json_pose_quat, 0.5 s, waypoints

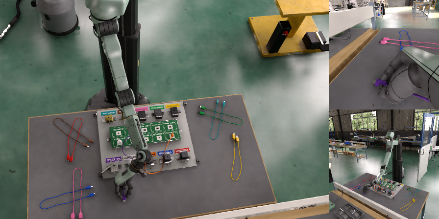R 798 291 818, 59 22 -78, 36 -93 1, 3, tips 20 41 147, 22 73 149, 9 53 77, -14 51 69. Base. Camera 1273 474 2754, -48 -4 -87, -22 97 8
{"arm": {"position": [0.798, 0.291, 0.818], "rotation": [0.057, -0.927, -0.175, -0.328], "gripper": 0.003, "thumb": [0.020, 0.041, 0.147], "index": [0.022, 0.073, 0.149], "middle": [0.009, 0.053, 0.077], "ring": [-0.014, 0.051, 0.069]}, "base": [0.000, 0.000, 0.000]}

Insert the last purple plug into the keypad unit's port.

{"arm": {"position": [0.797, 0.289, 0.867], "rotation": [0.053, -0.938, -0.260, -0.224], "gripper": 0.000, "thumb": [0.021, 0.043, 0.147], "index": [0.021, 0.070, 0.148], "middle": [0.009, 0.054, 0.076], "ring": [-0.014, 0.051, 0.068]}}
